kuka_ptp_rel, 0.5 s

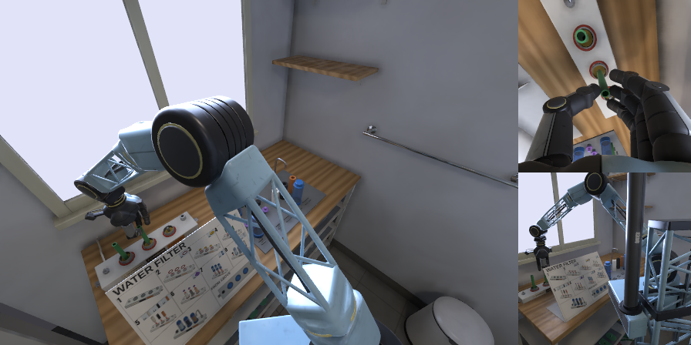R joints -45 38 15 88 -19 50 53, 520 618 984, 13 5 -99, 96 26 14, 13, tips 0 -19 176, 30 16 178, 0 18 179, -30 16 178. Torso joints 476. Base. Camera 25 195 1637, 76 -8 -64, -10 -99 0

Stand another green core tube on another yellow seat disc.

PTP_REL {A1 -0.23, A2 0.65, A3 -0.27, A4 0.33, A5 -0.23, A6 -0.98, A7 0.31}
GRIP(0.0)
